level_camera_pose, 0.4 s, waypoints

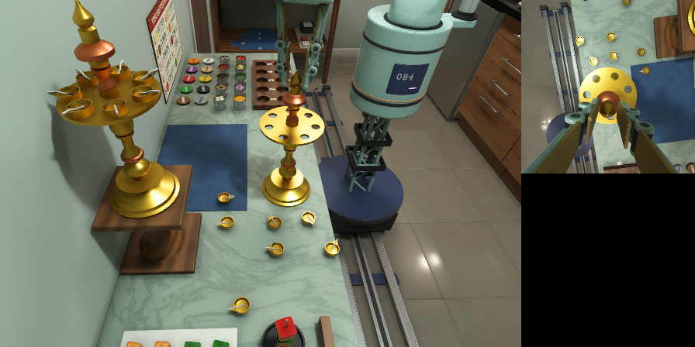R 83 349 671, 0 100 0, -97 0 24, 35. Camera 726, 1 70 71, 100 -1 0
R521587418500600500403500524035

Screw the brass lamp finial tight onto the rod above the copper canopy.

R521587418500600500409500459035
